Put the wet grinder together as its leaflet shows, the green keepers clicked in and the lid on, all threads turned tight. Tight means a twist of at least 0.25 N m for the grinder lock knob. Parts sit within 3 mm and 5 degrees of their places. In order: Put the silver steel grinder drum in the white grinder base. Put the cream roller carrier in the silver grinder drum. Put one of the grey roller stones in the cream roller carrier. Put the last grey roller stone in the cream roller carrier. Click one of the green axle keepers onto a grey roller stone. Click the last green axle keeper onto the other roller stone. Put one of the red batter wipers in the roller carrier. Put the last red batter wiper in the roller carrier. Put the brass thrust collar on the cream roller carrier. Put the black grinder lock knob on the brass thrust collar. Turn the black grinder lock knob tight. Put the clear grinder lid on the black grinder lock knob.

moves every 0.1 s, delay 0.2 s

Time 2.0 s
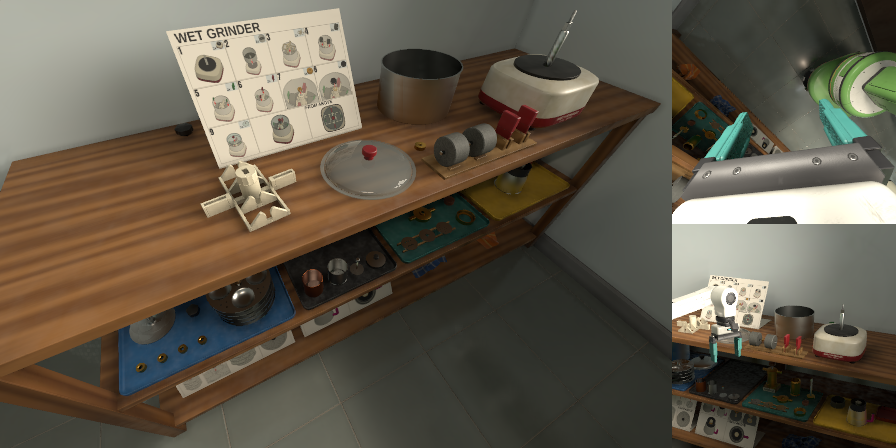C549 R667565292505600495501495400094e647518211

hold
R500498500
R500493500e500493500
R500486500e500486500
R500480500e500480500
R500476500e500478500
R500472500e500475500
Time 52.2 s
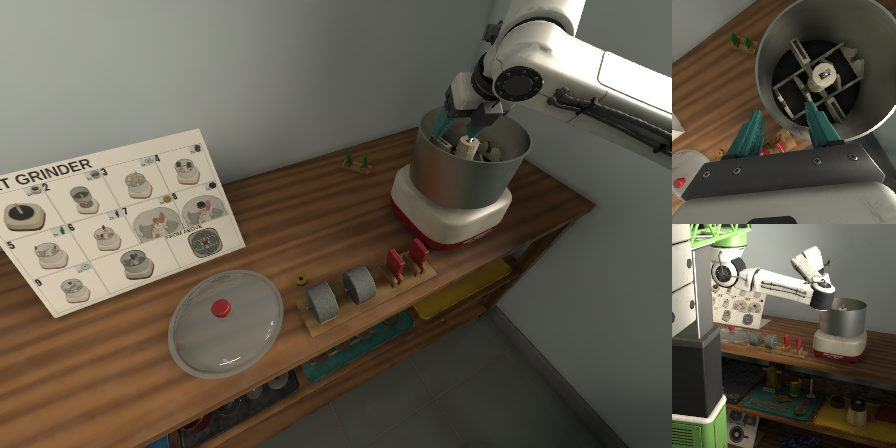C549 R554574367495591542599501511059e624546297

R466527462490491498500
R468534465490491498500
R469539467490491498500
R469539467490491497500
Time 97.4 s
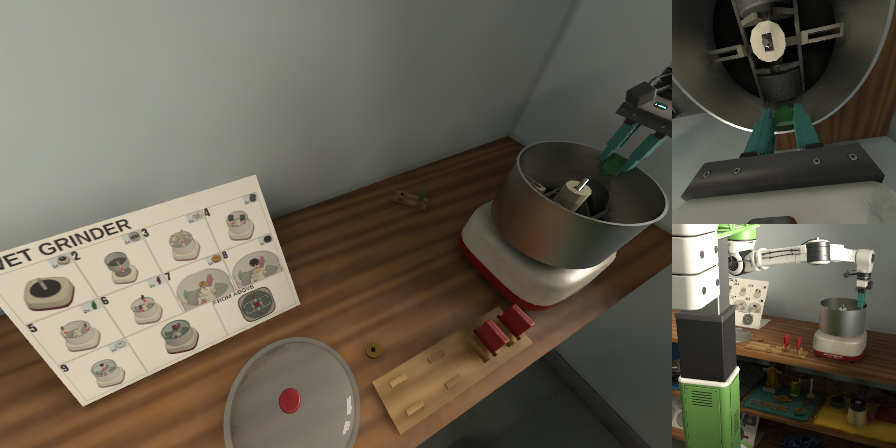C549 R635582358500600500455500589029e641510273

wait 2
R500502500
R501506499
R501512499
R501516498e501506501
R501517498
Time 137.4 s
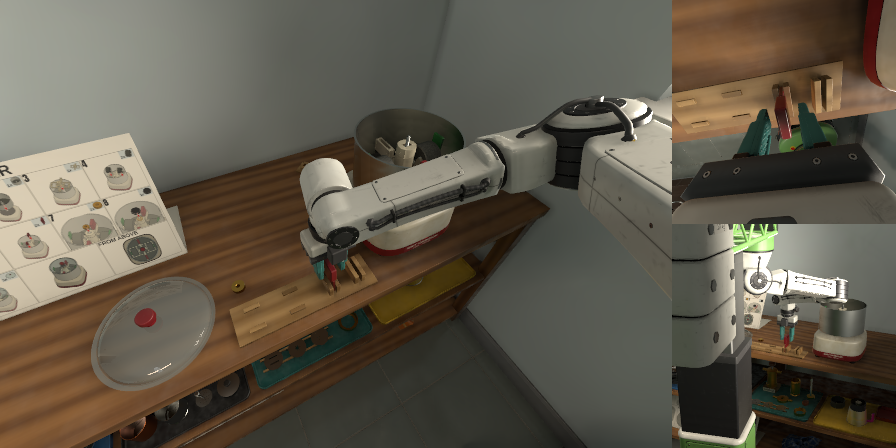C549 R498631328500600500589500546040e580549323

hold
hold
hold
hold
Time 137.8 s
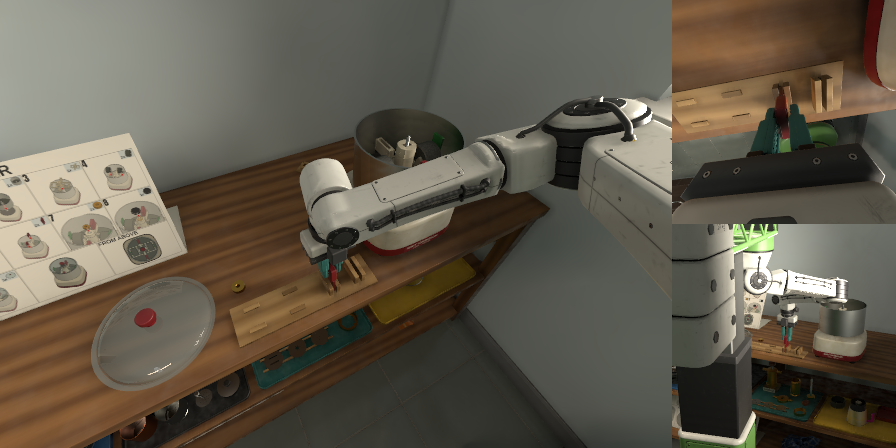C549 R498630328500600500589500547014e580549323

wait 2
R500495500
R500488500
R500477501
R501468502
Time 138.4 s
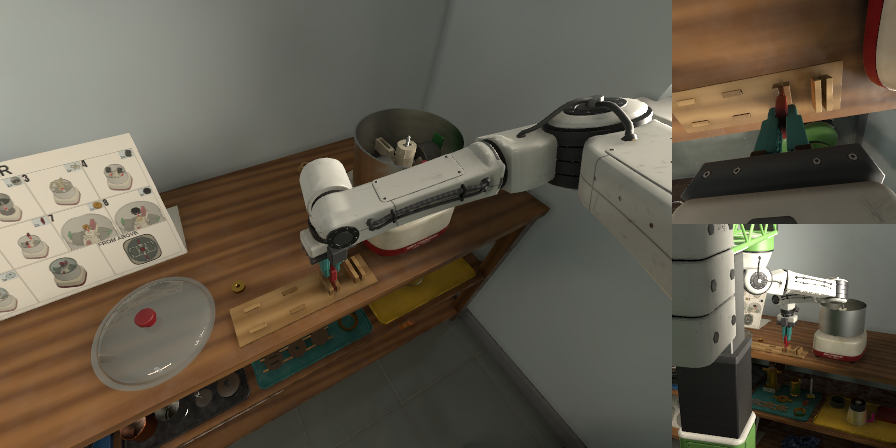C549 R498629328500600500589500547013e581547323

R503459505
R505455510
R508451516499500500500e509465501
R510449520
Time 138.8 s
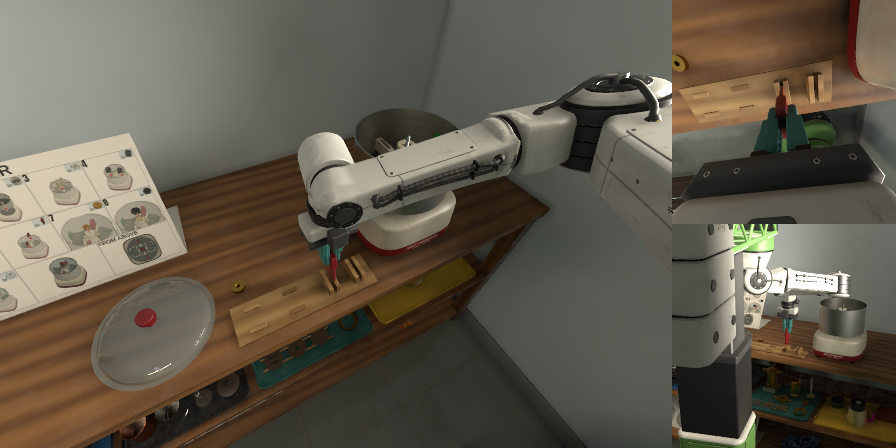C549 R498615329500600501589500546013e583538324

R510448522
R510449522
R510448522
R511448522e507468495
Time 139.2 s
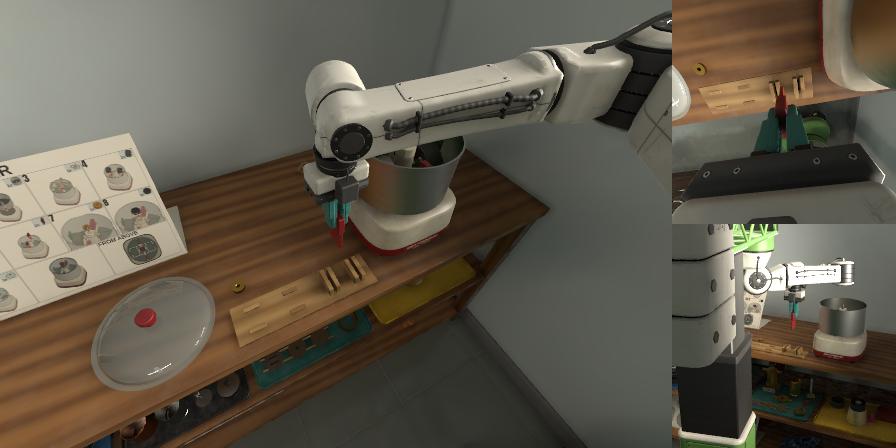C549 R502594338500600500589500546013e587524323

R511449522e504469495
R511451523e503473495
R513459527500501500500e502481496
R516468534e501486497
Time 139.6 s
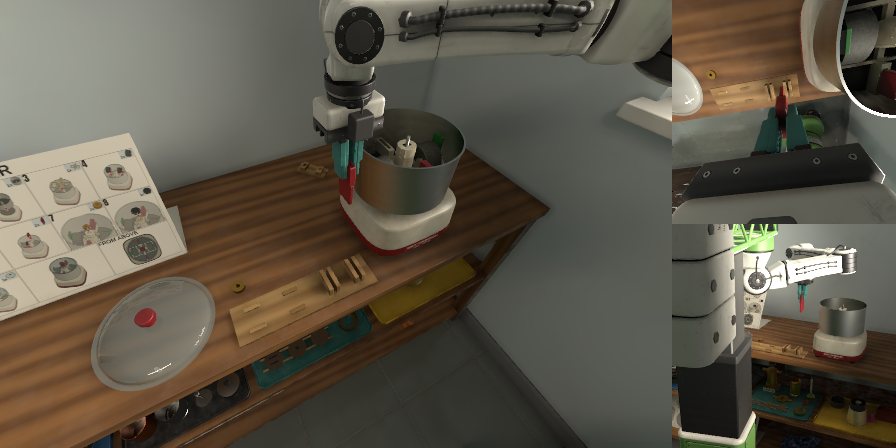C549 R507572347500600500589500547013e589512321

R520480541e499493499
R522489547e498499500
R524496550e495504502
R524498551e490504504
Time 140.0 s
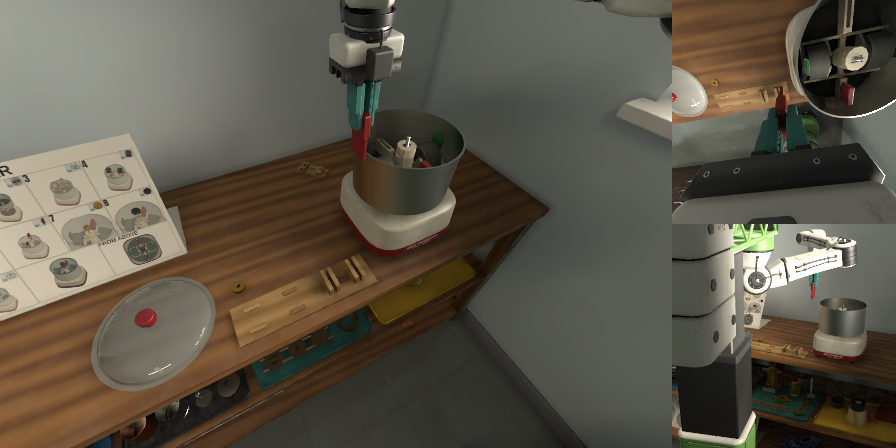C549 R514561362500600500589501546013e589509321

R525498551e485503506
R525499551
R522502547
R519506541
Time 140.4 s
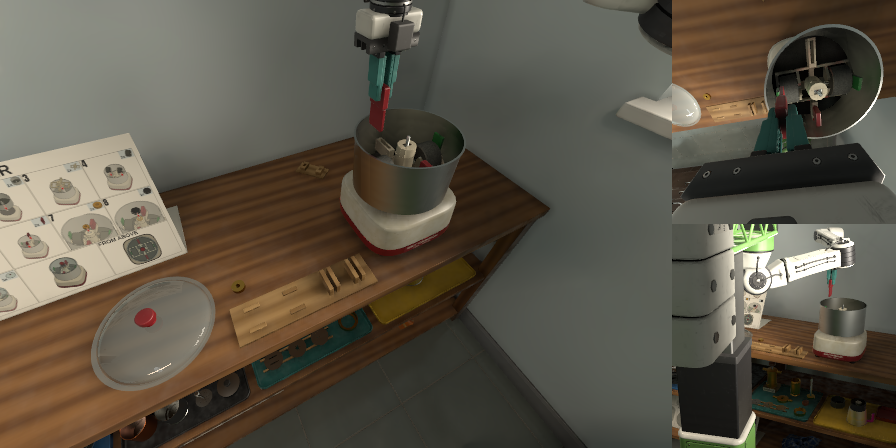C549 R524559384500600499589501546013e583510323

R514515529
R508525517e492512503
R503532508
R501533502
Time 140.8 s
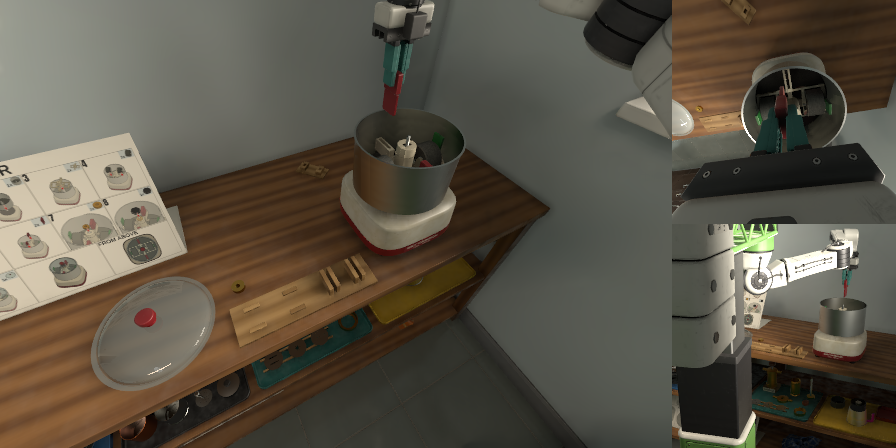C549 R531564399499600499589501546013e575515326

R500530500
R500523500
R499515500
R500509500
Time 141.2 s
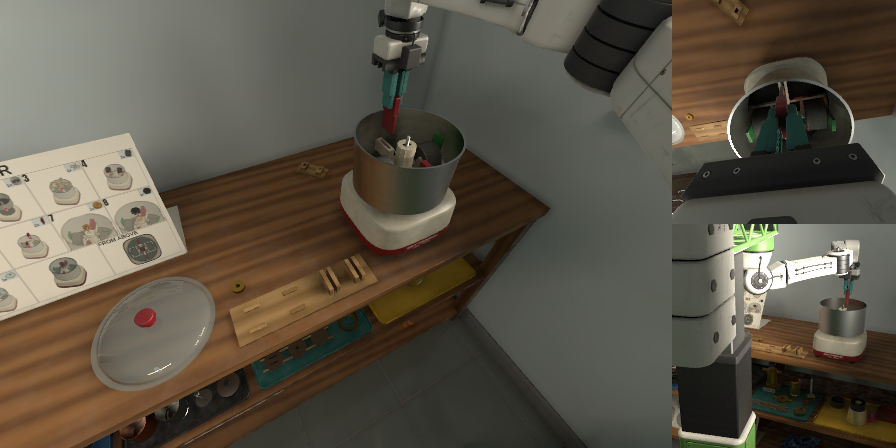C549 R532576400500600500589500546013e576522326

hold
hold
R500500499
hold
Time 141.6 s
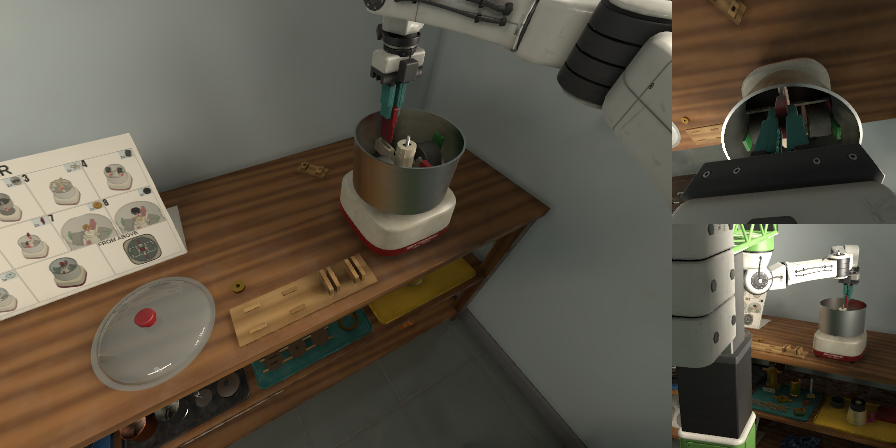C549 R532580400500600500589500546013e576523326

hold
hold
R500499500
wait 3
R500500500
R500501500
R499503500500501500500
R499507500
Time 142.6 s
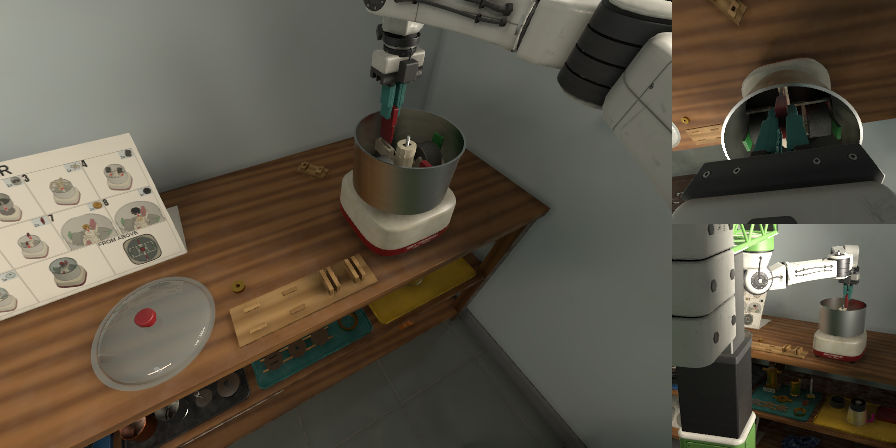C549 R532580400500600500589500546013e576523326

R500511500e500503500
R500510500
R500506500
R500503500
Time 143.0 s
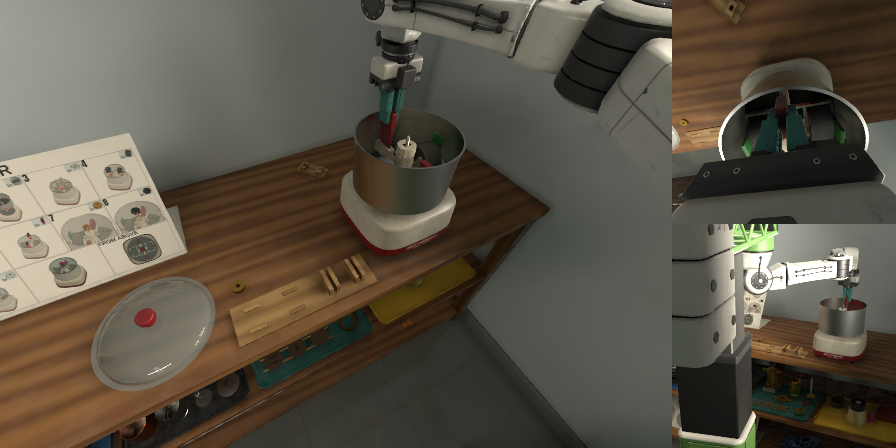C549 R531584400500600500589500545013e576525326

hold
hold
hold
R500502499
R500507499
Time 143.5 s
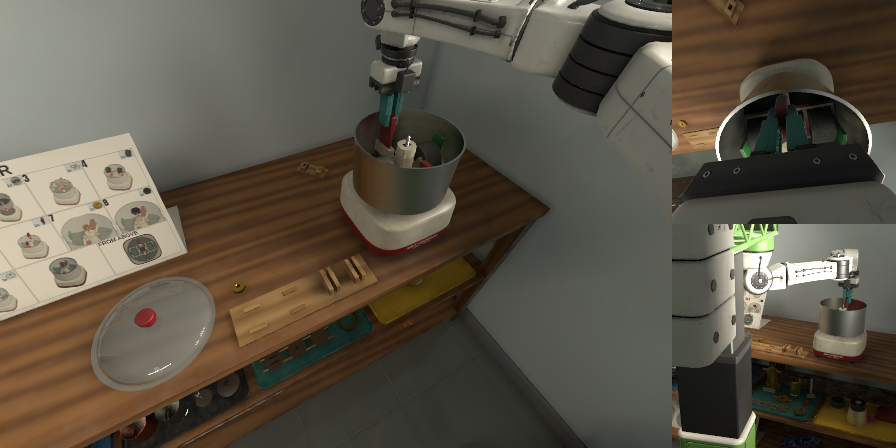C549 R531585400500600500589500545013e576525326

R500514500
R500518500
R500518500
R500514500
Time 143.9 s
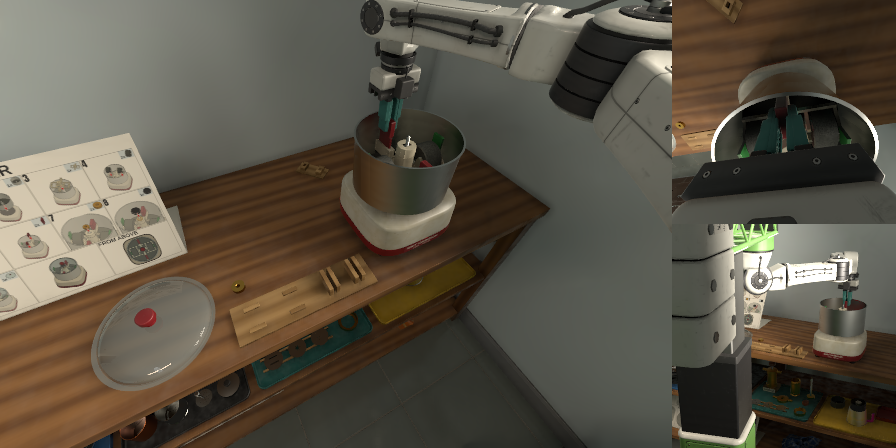C549 R531590400500600500589500545013e576528326

R500509500
R500505500
hold
R500500500
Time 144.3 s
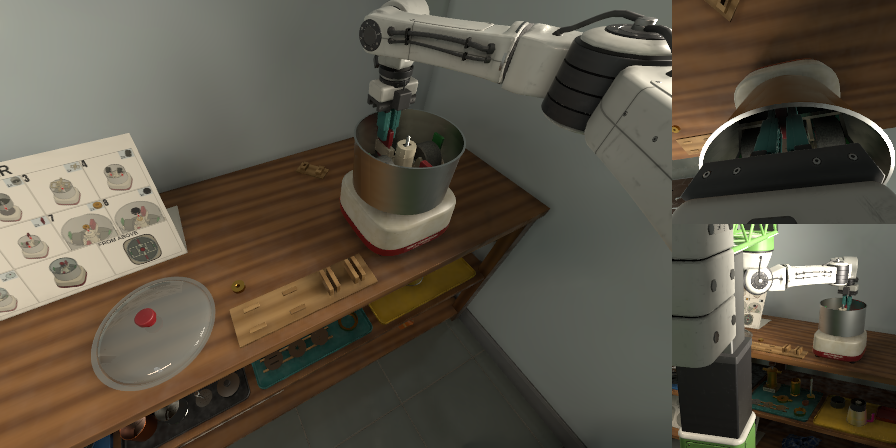C549 R531595400500600500589500545013e576531326

hold
hold
R500500499500500500515
hold
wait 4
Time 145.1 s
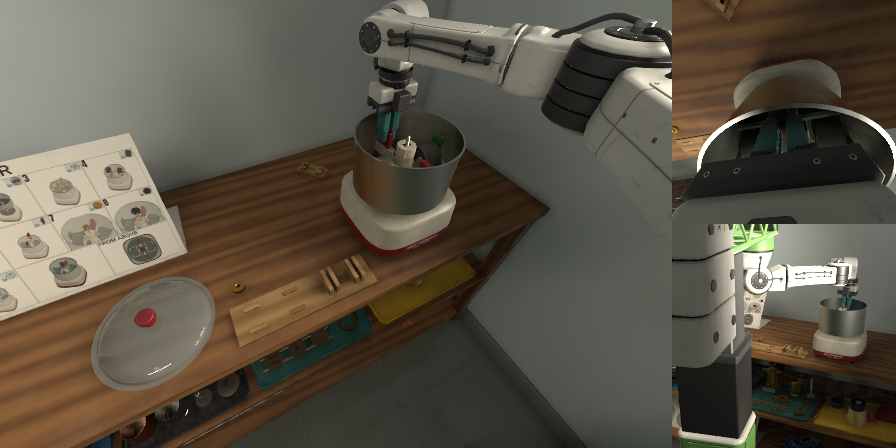C549 R531595400500600500589500545017e576531326

R500499500
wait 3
R500494500
R500486500e501488500
R500474500
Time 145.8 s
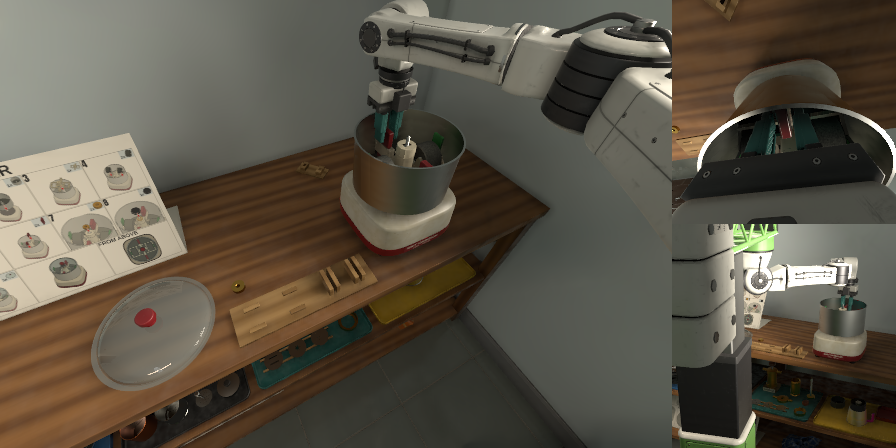C549 R531595400500600500589500545028e576531326

R499465499
R494463494501499500500
R487468488503498501500
R477477480505497503500
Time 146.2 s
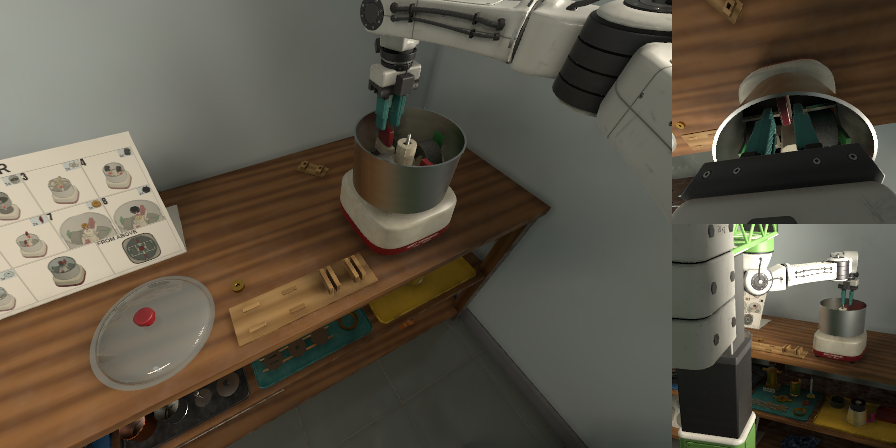C549 R531582400500600500589500545028e577523326

R468487472506496504500e517491496
R462494467507495504500
R459498465507495504500
R458500464507495505500e507503498
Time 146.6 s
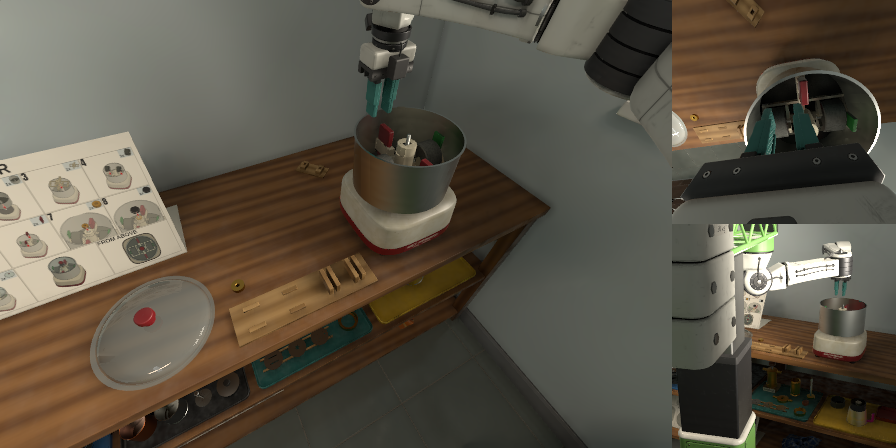C549 R520575391496600508587500549028e584520324

R458500464507495505500e503501499
R459504465507495505500e500504500
R460511467507495506528
R463519469507495506500
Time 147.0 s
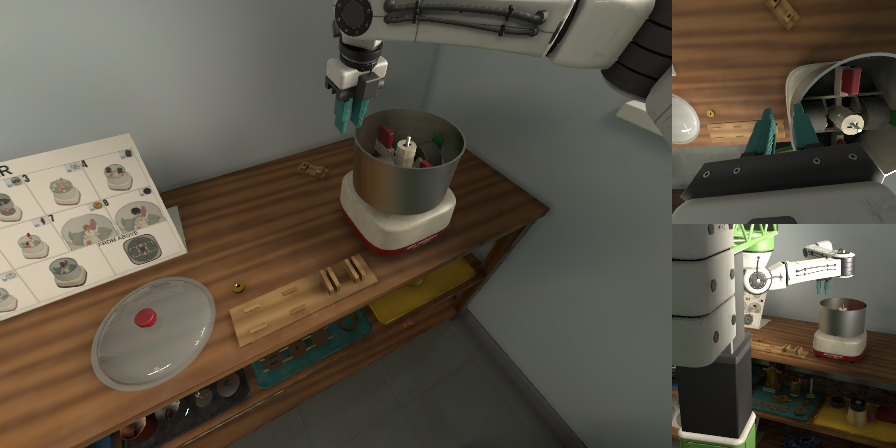C549 R503575376489598518583499556028e585521324

R466527471507495506500
R467533472507495506500
R468535473507495506500
R468536473507495506500
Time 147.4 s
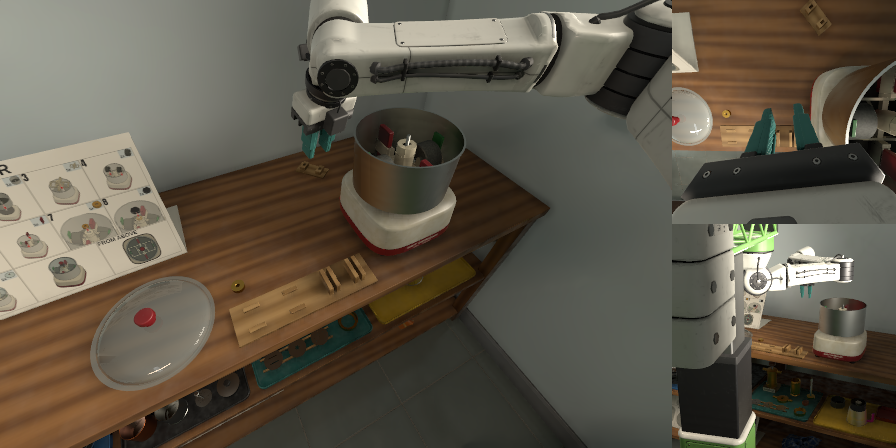C549 R488584363479594527579500561034e583530325

R468536473507495506500
R468536473507495506500
R468536473507495506500
R468536472507494507500
